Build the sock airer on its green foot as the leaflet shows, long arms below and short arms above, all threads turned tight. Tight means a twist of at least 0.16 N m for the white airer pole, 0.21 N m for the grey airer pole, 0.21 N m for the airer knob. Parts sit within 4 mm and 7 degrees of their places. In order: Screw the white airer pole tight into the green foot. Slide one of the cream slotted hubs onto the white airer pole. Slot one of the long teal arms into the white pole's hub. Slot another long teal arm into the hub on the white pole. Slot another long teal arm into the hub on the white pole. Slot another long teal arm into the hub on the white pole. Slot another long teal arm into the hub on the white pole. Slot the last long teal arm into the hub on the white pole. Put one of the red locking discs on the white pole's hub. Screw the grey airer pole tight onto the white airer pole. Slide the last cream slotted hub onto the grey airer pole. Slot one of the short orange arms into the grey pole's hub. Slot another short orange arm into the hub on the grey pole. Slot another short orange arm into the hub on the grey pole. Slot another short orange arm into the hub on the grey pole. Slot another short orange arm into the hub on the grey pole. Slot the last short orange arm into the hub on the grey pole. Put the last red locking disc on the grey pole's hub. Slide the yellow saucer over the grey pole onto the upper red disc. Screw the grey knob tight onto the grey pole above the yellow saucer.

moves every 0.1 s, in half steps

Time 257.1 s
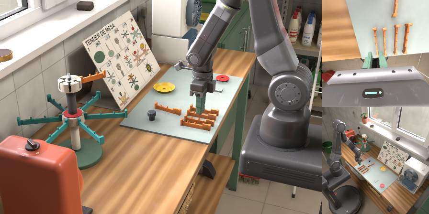C529 R536697591500600499538500593018e554551567

R508538502
R502516500
hold
hold
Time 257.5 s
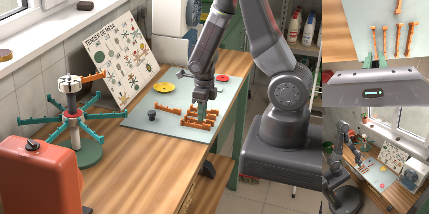C529 R537702592500600500537500593018e548554569

hold
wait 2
R500500498
R498500496
hold
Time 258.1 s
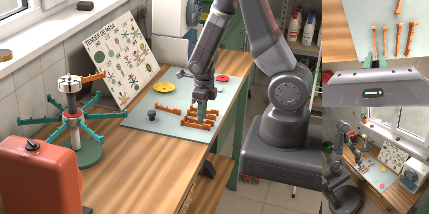C529 R537702591500600500537500593018e548554569

hold
hold
R504510502500498500500
R504522504
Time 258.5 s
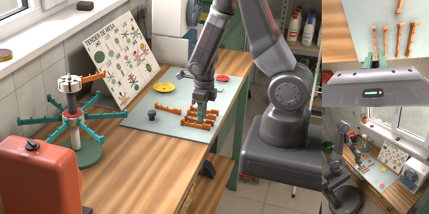C529 R537704592500600500536500593018e547555570

R502532502
R502534500
R502530498
R502522498
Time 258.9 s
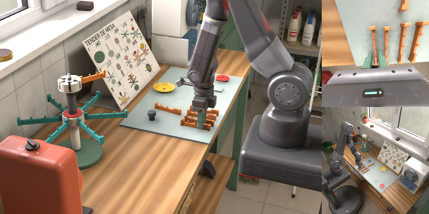C529 R537711592500600500536500593018e539561573

R500512500
R500506500
hold
hold
R502498500500500500482
